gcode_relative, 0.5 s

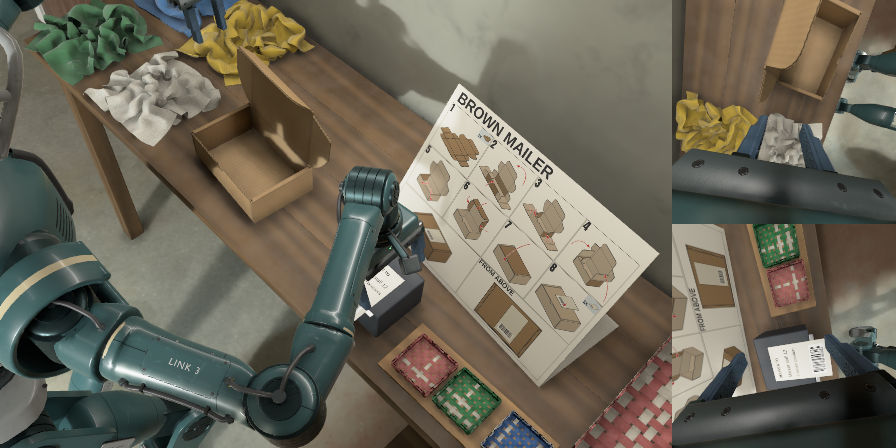R 464 -416 149, 10 -17 -98, -99 2 -11, 108. L 563 159 235, -1 -15 -99, -100 -2 1, 45. Base. Camera 8 -779 1094, 40 43 -81, 73 -68 0

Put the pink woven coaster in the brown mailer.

T1 G91 G1 X-10.6 Y-74.8 Z-31.0 A-1.7 B4.4 C0.7 S107.8
T2 G91 G1 X41.4 Y-17.0 Z-10.9 A-1.4 B3.0 C-6.0 S45.2
